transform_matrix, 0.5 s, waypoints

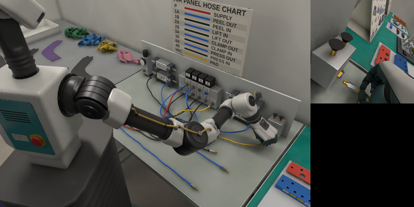R 324 -737 28, 10 -6 -99, -46 -89 0, 0, tips 17 40 108, 19 53 109, 7 45 62, -11 44 56, -22 42 50. Base. Camera -465 -503 854, 74 23 -63, 23 -97 -7
matrix: 0.881 -0.462 0.101 0.324 -0.458 -0.887 -0.056 -0.737 0.115 0.003 -0.993 0.028; gripper: 0.000; thumb: 0.017 0.040 0.108; index: 0.019 0.053 0.109; middle: 0.007 0.045 0.062; ring: -0.011 0.044 0.056; little: -0.022 0.042 0.050
base: 0.000 0.000 0.000

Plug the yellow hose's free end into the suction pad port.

matrix: 0.881 -0.465 0.088 0.326 -0.462 -0.886 -0.048 -0.736 0.100 0.001 -0.995 0.027; thumb: 0.018 0.046 0.104; index: 0.020 0.047 0.105; middle: 0.007 0.045 0.065; ring: -0.010 0.042 0.058; little: -0.021 0.041 0.052
